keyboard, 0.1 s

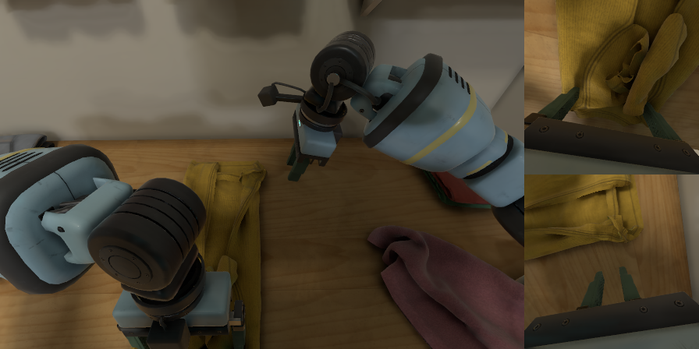R 62 330 349, -21 97 10, 1 -10 99, 28. L -91 386 72, 0 98 -20, 100 0 1, 110. Base. Head 0 45. Camera 404, 0 71 71, 100 0 0

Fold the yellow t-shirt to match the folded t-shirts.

R> a2 w2 z3 L> r4 e1 x3
